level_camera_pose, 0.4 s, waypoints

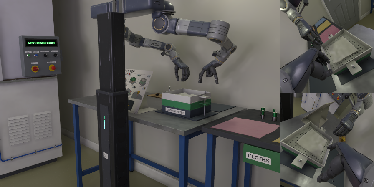R 415 205 1571, -2 100 -3, -68 0 73, 96, tips 15 -12 123, 24 105 124, 6 106 125, -10 40 66, -22 39 60. L 267 207 1725, -3 100 -3, -67 0 74, 21, tips 15 -29 124, 21 -64 125, 4 -65 125, -12 -65 121, -27 -67 109. Base. Camera 1270, 0 17 99, 100 1 0
R604551643498600497432500573096t500500500i500500500m500500500r500500500l500500500 L567552681497600497433500574021t500500500i500500500m500500500r500500500l500500500 B500500500

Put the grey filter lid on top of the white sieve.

R607552654497600499456500590062t500521502i500478501m500480500 L562550686
